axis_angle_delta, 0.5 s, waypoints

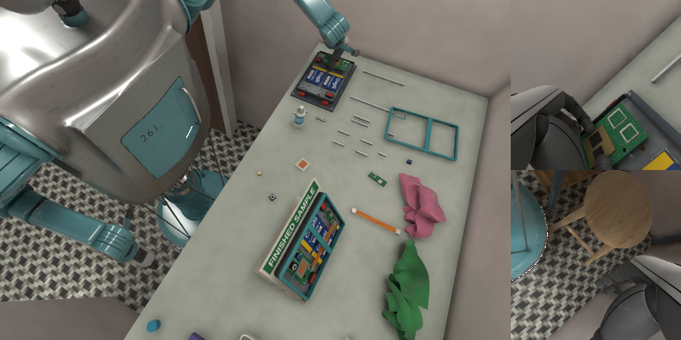R 92 -304 713, -58 -24 -78, 79 5 -61, 96, tips 15 -12 123, 21 106 124, 4 106 125. L 374 628 880, 1 2 -100, -1 -100 -2, 19, tips 17 -23 106, 17 -70 108, 6 -44 63. Base. Camera 495 -196 1544, -23 38 -90, 88 48 -2

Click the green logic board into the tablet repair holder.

right position: 0.0 -0.1 0.0; rotation: 0.70 0.46 0.55 0.5
left position: 0.0 0.0 -1.0; rotation: -0.10 -0.99 -0.11 2.1; gripper: 0.4; thumb: 0.0 -0.4 -0.1; index: 0.1 0.5 -0.1; middle: 0.0 0.0 0.0
base: 0.0 0.1 0.0
